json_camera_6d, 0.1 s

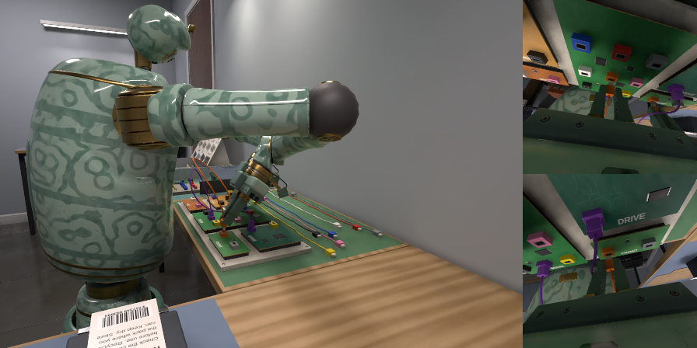R -84 111 742, -56 82 -11, 43 18 -89, 15. L -81 81 883, -55 83 -10, 43 18 -89, 15. Base. Camera 1121, 1 -98 -20
{"right": {"position": [-0.084, 0.111, 0.742], "rotation": [0.712, 0.538, 0.452, 0.429, 0.177, -0.886], "gripper": 0.015}, "left": {"position": [-0.081, 0.081, 0.883], "rotation": [0.716, 0.533, 0.451, 0.425, 0.179, -0.887], "gripper": 0.015}, "base": [0.000, 0.000, 0.000]}

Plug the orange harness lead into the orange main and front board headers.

{"right": {"position": [-0.085, 0.111, 0.742], "rotation": [0.711, 0.538, 0.452, 0.429, 0.177, -0.886], "gripper": 0.000}, "left": {"position": [-0.081, 0.082, 0.883], "rotation": [0.715, 0.537, 0.448, 0.421, 0.181, -0.889], "gripper": 0.000}, "base": [0.000, 0.000, 0.000]}
